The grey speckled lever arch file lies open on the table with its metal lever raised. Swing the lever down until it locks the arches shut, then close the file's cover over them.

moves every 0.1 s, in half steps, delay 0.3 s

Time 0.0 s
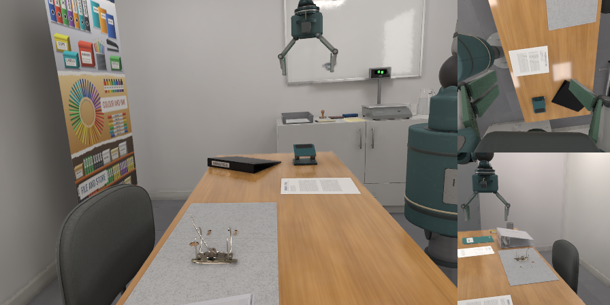C512 R576495570500600500405500531164e712357513

hold
R489504488500504500500
R474510469500508500500
R455516447500514500500
R439522430500518500500
R431526421498522501500
R428528418498522501500
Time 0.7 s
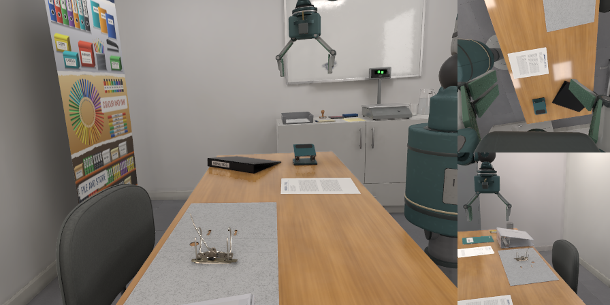C512 R574496567500600500406500534164e710357515

R430530419496522501500
R428532418495522503500
R430532421495524503500
R432534419495524503460
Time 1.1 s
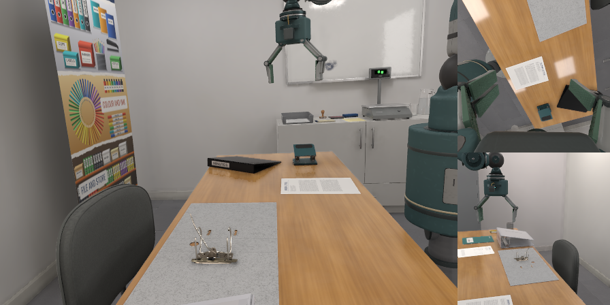C512 R558503548501600502414500551164e698356520

R430536421495522503460
R432536419495522503460
R430538421495524503460
R431540421495524503460
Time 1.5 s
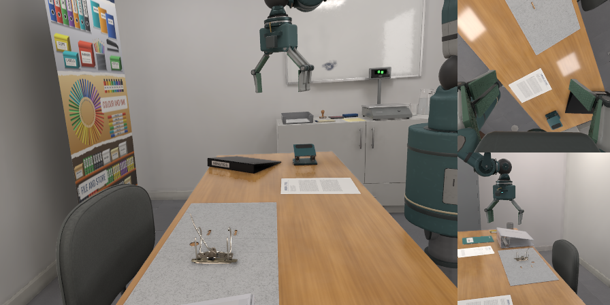C512 R545509533501600502423500564164e681356522

R431540421495524503460
R431542423498524501460
R433544424498524501460
R431546423495524503460
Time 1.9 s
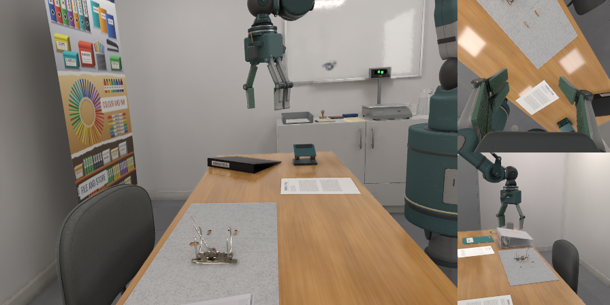C512 R530518515501600502436499577124e662358520

R435546424495524503460
R433550424497526503460
R435550424498526501460
R434552426498524501460
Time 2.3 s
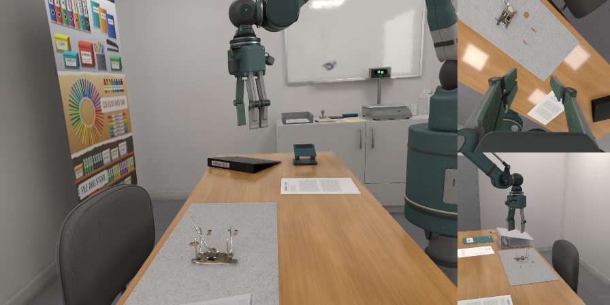C512 R513529496501600501453499588084e643364515

R434554426497524503460
R436556427497526503460
R437558429498526501460
R437560429498526501460
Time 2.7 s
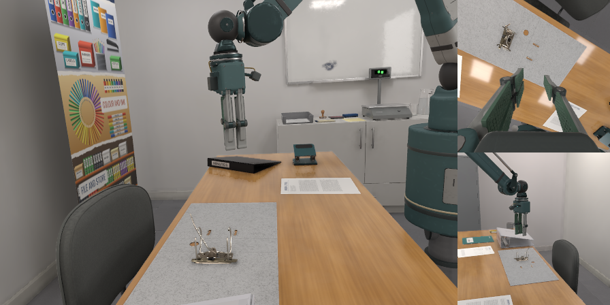C512 R499540479501600502471499596044e625372507

R437560429497526503463
R439560432497526503500
R444558435497524503500
R450554443497522503500
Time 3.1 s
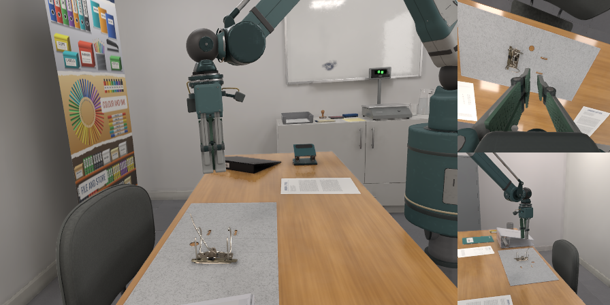C512 R486553464501600501491499600007e608383498

R461544455498518501500
R470532468498512501500
R482518482497508503500
hold
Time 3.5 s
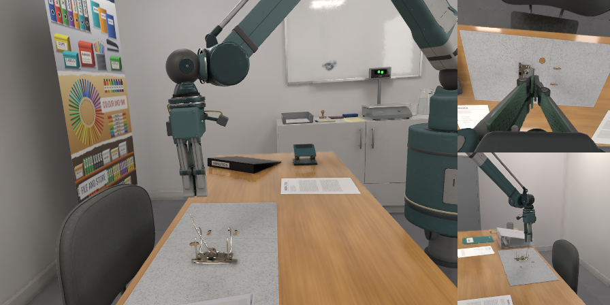C512 R475566450501600501509499600000e594396490

R500500500499500502500
hold
hold
R498506501
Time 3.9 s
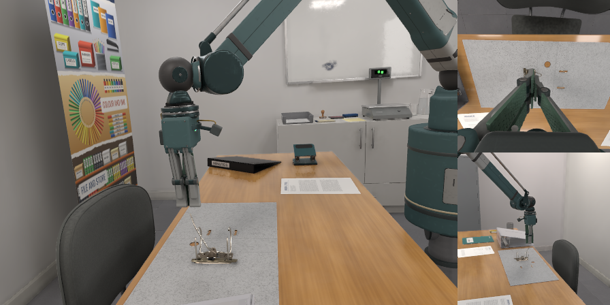C512 R471569447500600500514500599000e590401487

R497514503
R499520504
R499520504
R495520503
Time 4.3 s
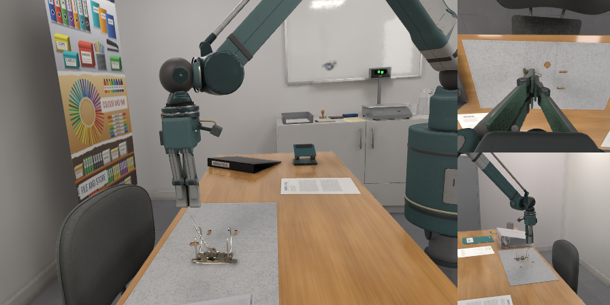C512 R471570447500600500513500599000e590401487

R491520502
R485522502
R480522503
R478526504
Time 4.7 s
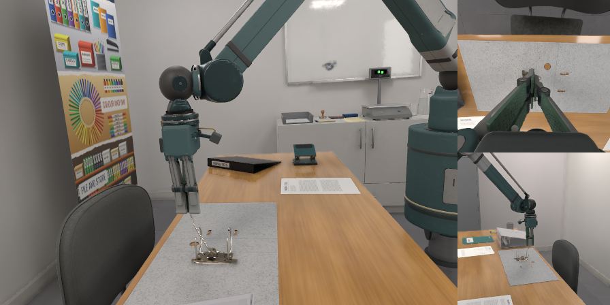C512 R470574448500600500513500599000e588403487

R478530504
R479536502
R483536501
R487532500
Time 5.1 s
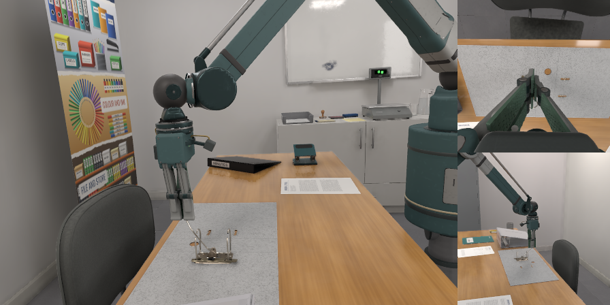C512 R466579448500600500513500599000e584408487

R491524502
R496512501
R498506501
hold
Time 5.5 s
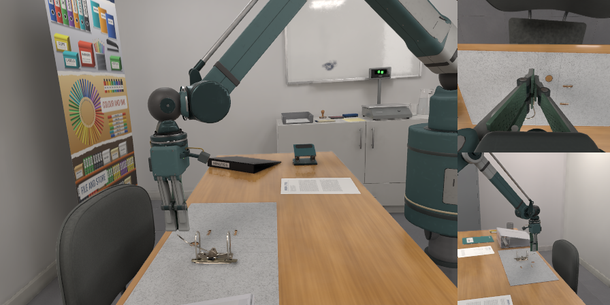C512 R462586449500600500513500599000e579414486

hold
R499498502
R501488517498500499500
R504480537
R508480565496500501500
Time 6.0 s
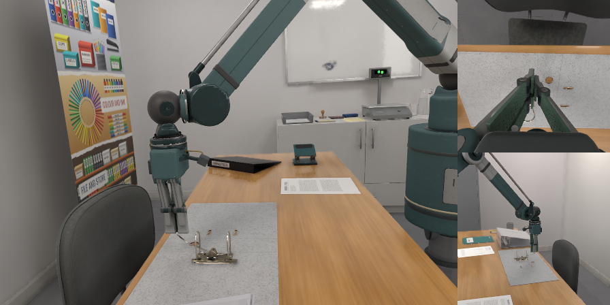C512 R462587449500600500513500599000e578415486

R509484588493500502540
R510490601491500502540
R508496598492500500540
R508502598494500500540
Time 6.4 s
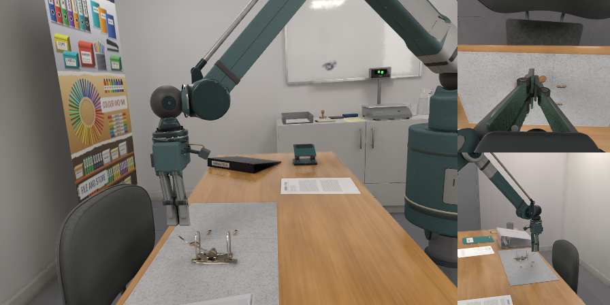C512 R463584457500600499513501599000e580411491

R511504597494500500531
R508508598494500500500
R508510598494502500500
R511514597496502499500
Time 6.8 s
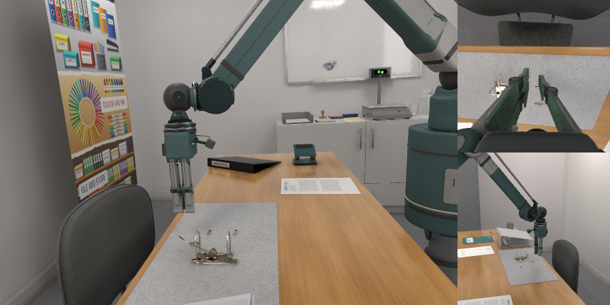C512 R464583476499600492513508599025e581406504

R511516597496500499500
R509522597496500501500
R510526595496500501500
R509534590496500499500
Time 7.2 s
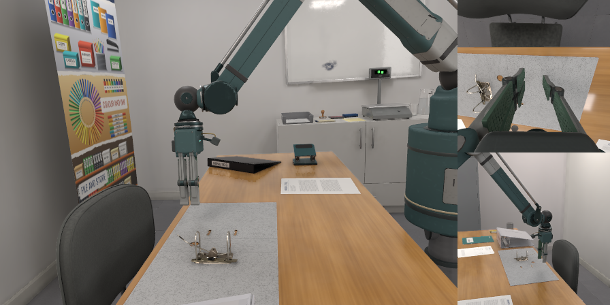C512 R467585501498599485514515598045e581405517

R509540584496500499500
R505538560
R504530535
R502518513502500499500
